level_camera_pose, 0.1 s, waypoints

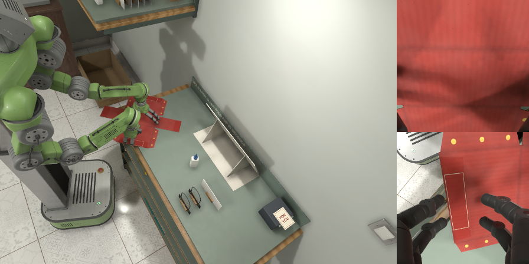R -182 1233 799, -6 98 20, 22 -18 96, 48, tips 19 -32 146, 18 32 146, -18 32 146, -18 -31 146. L -154 1288 972, 0 100 0, -99 0 15, 126, tips 18 101 127, 18 -103 128, -18 -101 129, -18 103 129. Base. Camera 2108, 12 81 57, 99 -15 0
R454808450494598520522482596048t500500500i500500500m500500500r500500500 L461822493500600500401500515126t500500500i500500500m500500500r500500500 B500500500

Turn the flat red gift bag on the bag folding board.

R454808450494598519522482596048t500499500r500499500 L461825493500600500401500515126t500499500 B499500500
